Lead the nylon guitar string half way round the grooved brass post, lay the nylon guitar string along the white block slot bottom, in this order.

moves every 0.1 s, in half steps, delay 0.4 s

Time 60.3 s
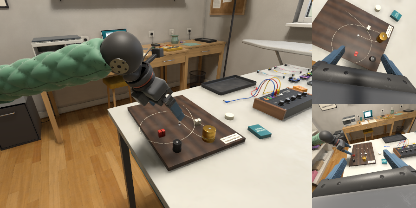C527 R575516311457530585589495546110e587590178 L508567363545582535562500421108e361548352

hold
hold
hold
hold
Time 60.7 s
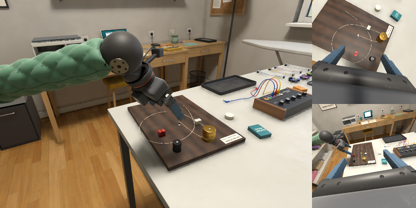C527 R575516311457530585589495546110e587590178 L508567363545582535562500422108e361548352

hold
hold
hold
hold
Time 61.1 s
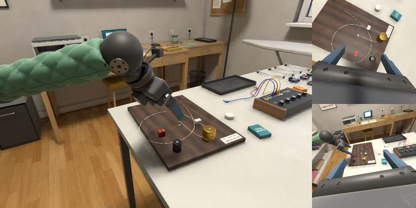C527 R575516311457530585589495546110e587590178 L508567363545582535562500422108e361548352

done
